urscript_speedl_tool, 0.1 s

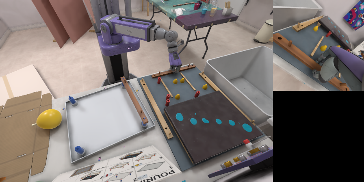R 252 613 701, -2 100 8, 31 9 -95, 19, tips 15 29 122, 24 63 123, 6 63 123, -8 30 73, -16 29 65. Base. Camera 639, -2 76 64, 100 3 0

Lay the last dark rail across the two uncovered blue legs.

speedl(in_tool([-0.055, 0.015, -0.090, 0.00, 0.01, 0.11]), a=5)
rq_move(244)
set_thumb([0.000, 0.000, 0.000])
set_index([0.000, 0.000, 0.000])
set_middle([0.000, 0.000, 0.000])
set_ring([0.000, 0.000, 0.000])
set_little([0.000, 0.000, 0.000])
set_base([0.000, 0.000, 0.00])
